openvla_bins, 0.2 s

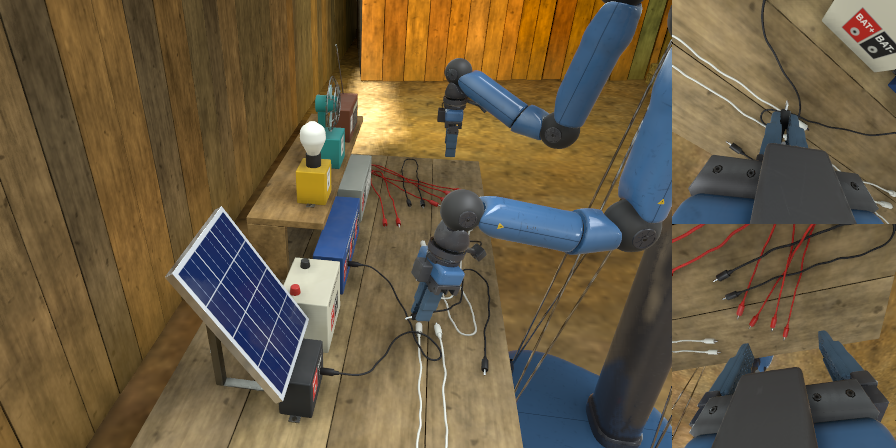R 346 -236 1586, 1 86 51, 17 -51 84, 94. L 167 170 1018, -25 87 43, -30 -49 82, 12. Base. Camera 769, -1 -86 -51

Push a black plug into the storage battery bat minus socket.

128 128 128 128 128 128 255 104 128 136 127 163 150 0 128 128 128
